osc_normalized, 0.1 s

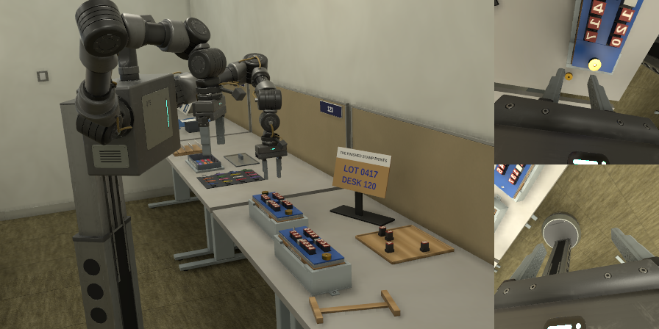R 420 -318 429, 0 0 -100, 0 -100 0, 110. L 424 334 157, 0 0 -100, -87 -50 0, 40. Base. Camera 871 -1676 750, -25 93 -26, 97 24 -6

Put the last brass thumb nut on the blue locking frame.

[0.000, 0.000, 0.000, 0.000, 0.000, 0.000, -1.00, -0.033, 0.074, -0.094, -0.004, -0.002, 0.065, 0.28, 0.000, 0.000, 0.000]
